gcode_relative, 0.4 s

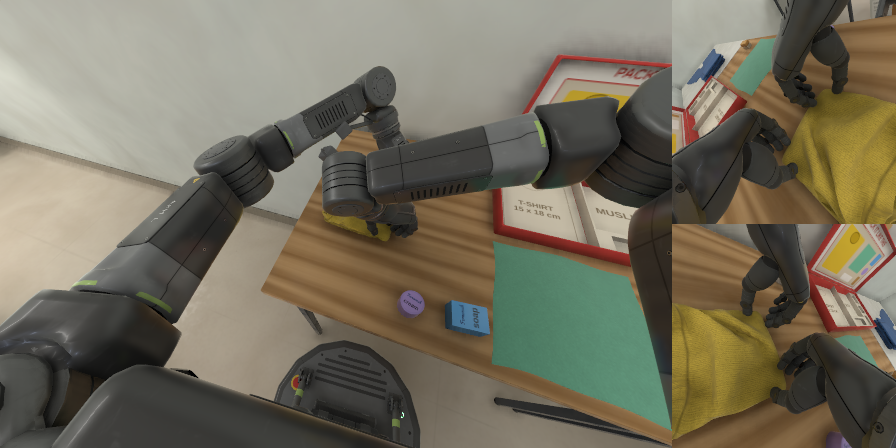R 433 -3 35, -1 2 -100, 65 -76 -2, 27, tips 15 26 124, 21 68 125, 4 68 126, -13 68 122, -28 70 109. L 546 -9 36, 1 2 -100, 54 84 2, 26, tips 15 -26 125, 21 -68 125, 4 -67 126, -12 -68 122, -28 -70 109. Base. Camera 148 19 457, 53 16 -83, 24 -97 -4

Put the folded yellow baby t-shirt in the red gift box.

T1 G91 G1 X0.2 Y-1.2 Z-6.2 A0.0 B0.0 C0.0 S26.6
T2 G91 G1 X0.5 Y-1.1 Z-6.5 A0.0 B0.0 C0.0 S26.1
